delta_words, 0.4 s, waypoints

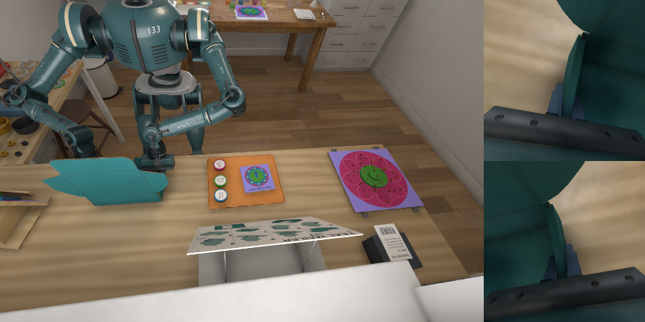R -493 743 396, 5 89 -46, -99 0 -11, 9. L -265 751 426, 4 88 -47, -99 -1 -11, 9. Base. Camera 774, 5 80 59, 100 -6 0

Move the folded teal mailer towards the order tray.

R right 2 down 7 away 1 tipaway 0 close 3 L left 1 tipaway 0 close 9 B500500500
